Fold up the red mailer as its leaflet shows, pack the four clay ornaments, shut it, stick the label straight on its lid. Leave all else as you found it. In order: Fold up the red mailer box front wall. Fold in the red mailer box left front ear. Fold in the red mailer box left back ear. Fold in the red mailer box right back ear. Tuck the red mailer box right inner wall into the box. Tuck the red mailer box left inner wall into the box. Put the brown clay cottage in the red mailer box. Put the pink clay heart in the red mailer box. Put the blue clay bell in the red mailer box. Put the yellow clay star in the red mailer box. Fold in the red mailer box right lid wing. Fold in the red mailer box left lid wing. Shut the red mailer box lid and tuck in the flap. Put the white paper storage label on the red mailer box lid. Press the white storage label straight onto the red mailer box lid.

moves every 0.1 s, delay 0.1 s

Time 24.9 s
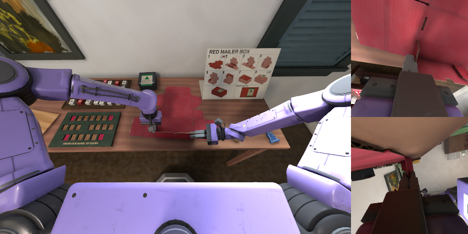C558 R523643313406532509490498401007e606549295 L476645321499599486600501500000e411544300 E500558

L539502489
L531502487
L524503489
L505501498
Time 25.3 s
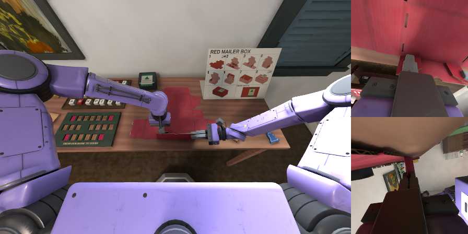C558 R523643312405531506493498400007e606548294 L486645318499599486600501500000e420543304 E500558

L493493519
L483486540500499499540e486505497
L474483553500499495540e474510494
L467483554499498490540e462516490
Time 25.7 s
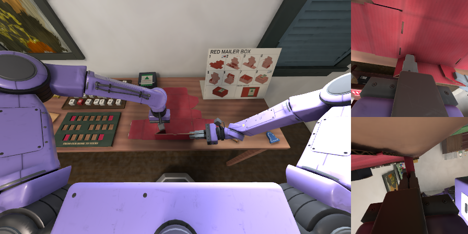C558 R522643312405531506493498400007e605549295 L484643325500599486600500501013e419544304 E500558

R501500501499500502500 L462489548498497481522e448527484
R502499500499500504500 L460494542498495473500
R503499500500500506500 L459498539498494467500
R503498500500500507500 L458500538498493465500
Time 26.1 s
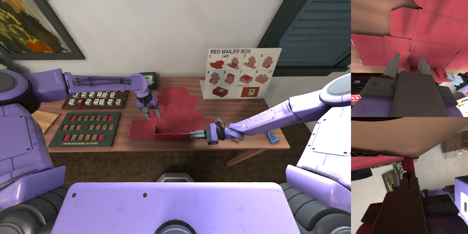C558 R523643312404529506493497400007e606549295 L473639340522596484598478505050e405551300 E500558

R503498500500500508500 L458500537498493465500
R503498500499500508500 L461503535498494466500
R503499500 L475517528499495473500
L493532520500497482500
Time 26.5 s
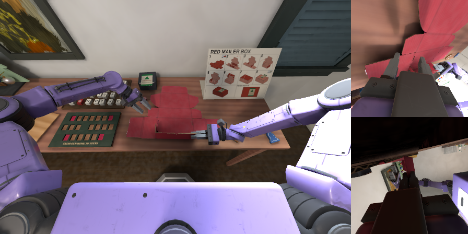C558 R524642312402521506493497400007e608553295 L460640351558580484582444513050e391565292 E500558

L511531511500498491500e510527510
L522520505500499496500
L528508501
L528503500
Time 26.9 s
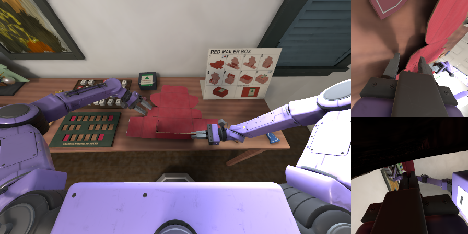C558 R524642312402520506494497400007e608554294 L463648355567573485574435515050e393574294 E500558

L521501500
hold
hold
hold
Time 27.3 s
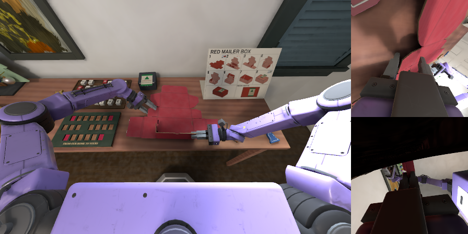C558 R524642312402520506494497400007e608554294 L469648355567573485574435515050e395574296 E500558

hold
R498500500500501498500
R497501500500501495500 L500501499
R496501500500500493500
R496502499499500492500 L500501499500500500488
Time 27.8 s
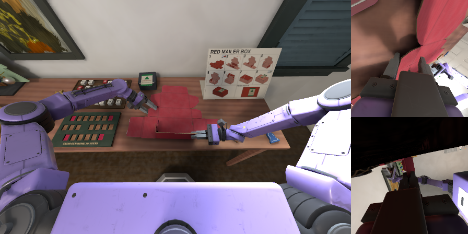C558 R523642312403522506493497400007e608553294 L469648355567573485574435515050e395574296 E500558

R496502499500500493500 L503496499497500500500
R497501499500500495500 L509490499494500501490
L515489500488502505500
R500501500499499498500 L518494500483504511492
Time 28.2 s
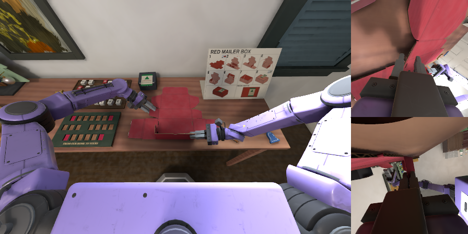C558 R522643312405530507492498400007e607550294 L470648355567572483574435517028e396574297 E500558

L519503500478508520500
L518509500475512526500
L514510500478515530500
L509508500483517531500
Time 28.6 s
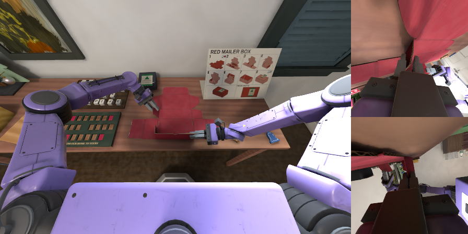C558 R522643312405531507492498400007e606549295 L475647355552577463585453523020e412572307 E500558

L503505501490519532500
L498503502495520531500
R499500499 L497501502498516523500
hold
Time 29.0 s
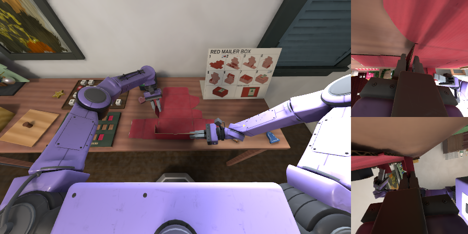C558 R522643312405531507492498400007e606549294 L477650355515581444599488510020e439577312 E500558

L499500501500504506500
hold
hold
L500500500
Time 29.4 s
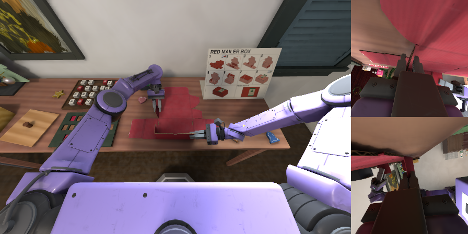C558 R522643312405531507492498400007e606549294 L476650355501582443600500502020e448579312 E500558

L501500500500501500500
L503500501500502500500
L504499501500503500500
hold
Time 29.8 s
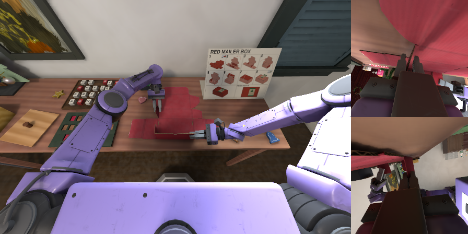C558 R522643312405531507492498400007e606549294 L476650356500582443600500501020e449580312 E500558

L502500500500501500480
hold
hold
hold
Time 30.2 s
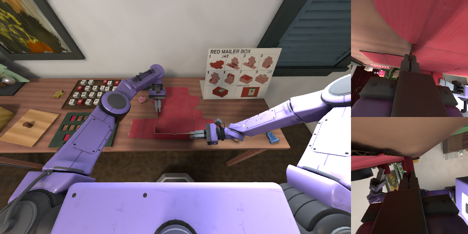C558 R522643312405531507492498400007e606549295 L477650356500582443600500499007e450581312 E500558

L500499500503500500500
L500497500509500500500
L500495498516500501500e453454502
L499493496524500500500
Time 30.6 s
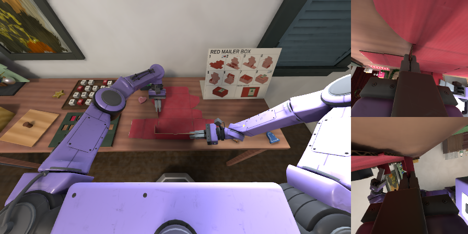C558 R522643312405531507492498400007e606549295 L477649356499585447600500499006e447577312 E500558

L499491493530500500500
L499489490535500499500
L500489488538501499500e453440478
L500490486540501499500e463444475
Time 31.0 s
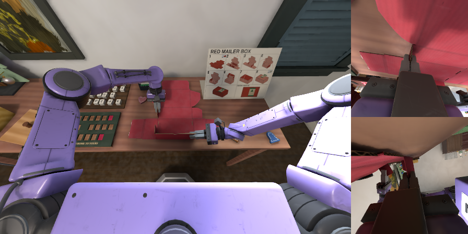C558 R522642312405531506493498400007e606549295 L477647354499597476600501500007e430558311 E500558

R500500500 L501491485541501499500e477446474
L501493484541501499500e495447475
R500500501500501500500 L501495483541502499500e511452478
L501498481539502500500e519464485
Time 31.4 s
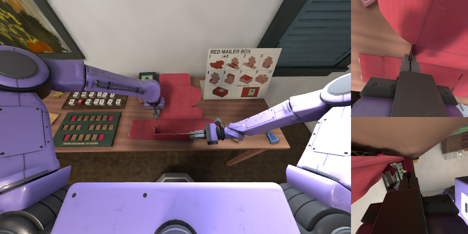C558 R522643312405531506493497400007e606549295 L477644350499597522600501501007e421541303 E500558

L501500481536502500500e518483494
R500500502 L501503482534502499500
L502504486531502499500
R499500503500502499500 L503506488527502499500e505528518
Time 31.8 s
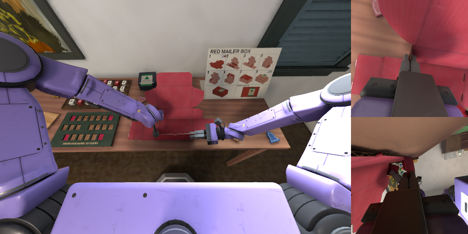C558 R522642312405531505493497400007e605549295 L476643344499580560600501500006e426532300 E500558

L503507491522502500500e501536520
L503507493518501500500e497538518
L503507495513501500500e496534514
L503506497509501500500e495528510
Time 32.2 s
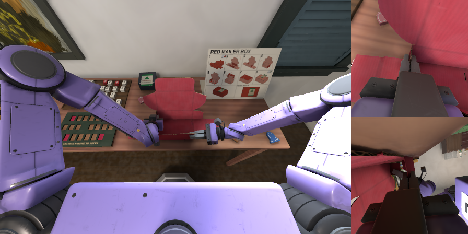C558 R522643312405530506493497400007e606549295 L477643341500561579600500500006e427541305 E500558

L502507498e493522507
L502509499e491520505
L501510500e492517503
L501511500e495513502
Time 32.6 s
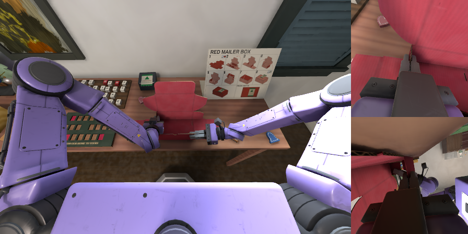C558 R522643312405531506493497400007e606549295 L477644340501554584600499500006e425549308 E500558

hold
hold
hold
R502500502501496500529
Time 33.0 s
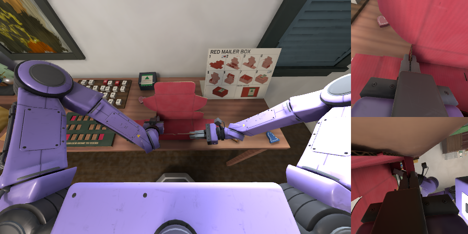C558 R522643312405531506493497400007e606549296 L477644340501554584600499499007e423551308 E500558

R504500501503491500500
R508501503503491500500
R513501507e493495503
R528501511
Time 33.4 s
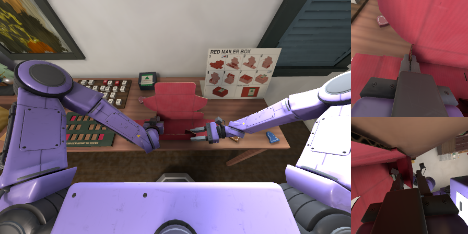C558 R524643313405531500500500400036e604549296 L477644340501554584600499499006e423551308 E500558

R542501515500498500500
R548502525
R547502535499497500500
R542503545499496499500
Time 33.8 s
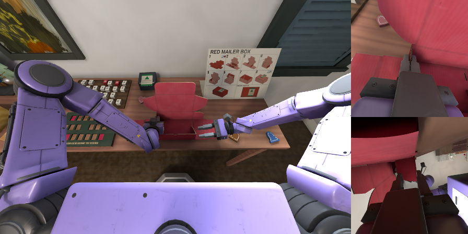C558 R536643318405531498502501400036e605548295 L477644340501554584600499499006e423551308 E500558

R538504551499495499464
R531505555500493500500e490524515
R523507558500492500500
R512508560500491500500
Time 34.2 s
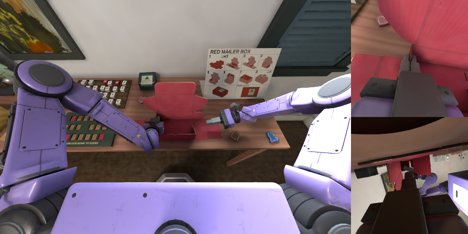C558 R548644334405531492508500400000e605552297 L477644340501554584600499499006e423551308 E500558

R501510559500490500500
R483508543500491500500
R468505521500493500500
R467502492500498500500 L500509502498500501500
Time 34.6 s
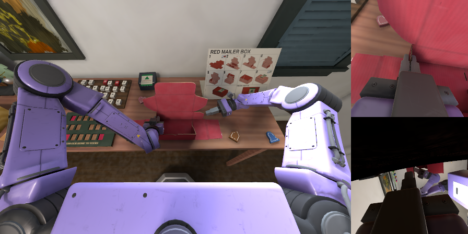C558 R548646350407531481519500402000e598566304 L477644340501554584600499499006e423551308 E500558

R474501470500502500500e499476498
R480501461500508500500
R479501462500511500500
R472501470500514500500
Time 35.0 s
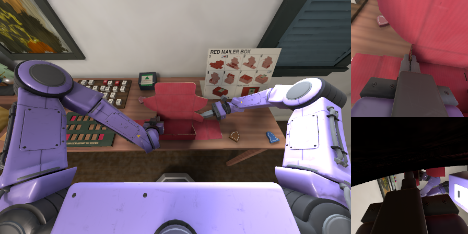C558 R539646342406531485516500401000e596561305 L477644340501555584600499499006e423551308 E500558

R465501479500515500500
R460501492500518500500
R459501502500520500500e502496498
R464501513499520500500
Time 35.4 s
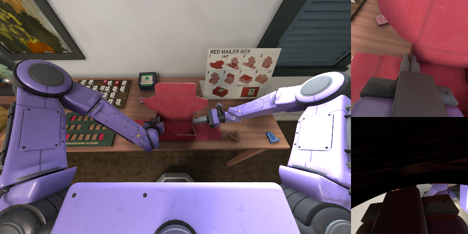C558 R528646336405531502498501400000e599555302 L477644340502555583600499498006e423551308 E500558

R471501518499518500500
R482501517499512500500
hold
R496501506500503500500
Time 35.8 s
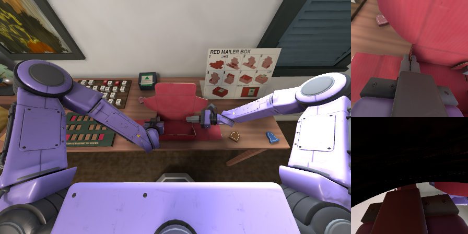C558 R520647340407531519480500402000e599556302 L477644340502555583600499499006e423551308 E500558

hold
hold
hold
hold
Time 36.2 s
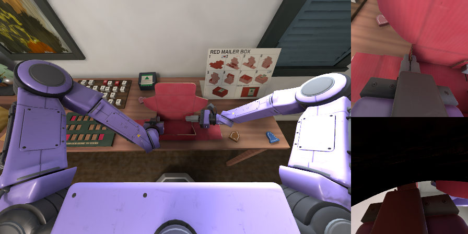C558 R519647341407531521479500402000e599556302 L477644340501555583600499499006e423551308 E500558

R513500494499495500500
R527499487499491499500
R541498485499488499500
R547496486502487499500e509489491
R550493488514482495500
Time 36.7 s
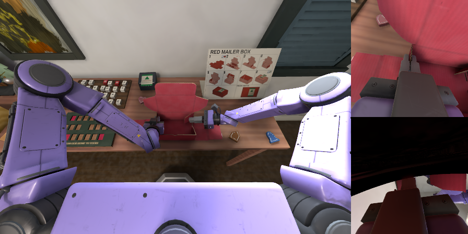C558 R525646337406531514485500401000e601554300 L477644340501555583600499499006e423551308 E500558

R551489488528476491500
R551486487538472487500
R551485487543469485500
R552487488545469485500e502464480 L499509502499500499500e495509501
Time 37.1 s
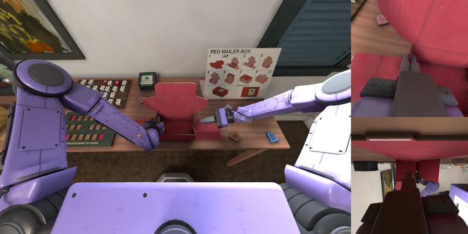C558 R541643333407537501508523403000e604548296 L477644340501555583600499499006e423551308 E500558

R552489489546468485500 L498509502499500497500e488512500
R552492490546468485500 L497509502499500495500e482515499
R552495490546468484500 L496509503499500494500e481515498
R552497490546468484500 L496509503499500494500e479516497
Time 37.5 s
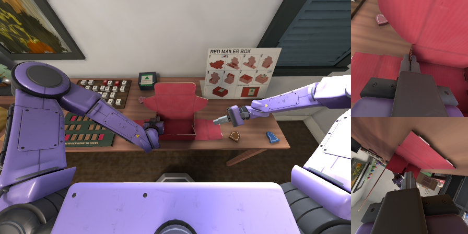C558 R558639329416554494544561434000e604537289 L477644340503555583600497499006e420552307 E500558

R549503492544469485500 L496509503499500494500e479516496
R536521494534476489500 L496509503499500494500e479517495
R518538497523483493500 L496509503499499494500e480517495
R492535499512491497500
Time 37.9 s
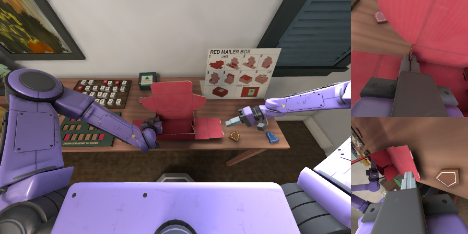C558 R573639326428569499568572486000e608531282 L477644340507555583599490498006e413556306 E500558

R471518501
R463491501 L499509503499499502500e500509502
R464473501 L500509502499499505500e503511504
R468465502500500495500 L501509502499499508500e504514505
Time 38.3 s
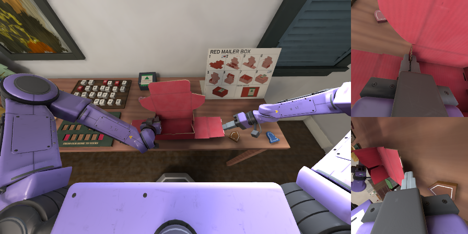C558 R568647325429571501571571499000e609535284 L476644340509555583599487498006e410558305 E500558

R469465502500500490530 L502509502499499509500e506514506
R466470501499500484500 L502509503499499509500e507512506
R465476501499500481500 L501509503499499507500
R473485500499500484500e465474492 L500509503499500505500
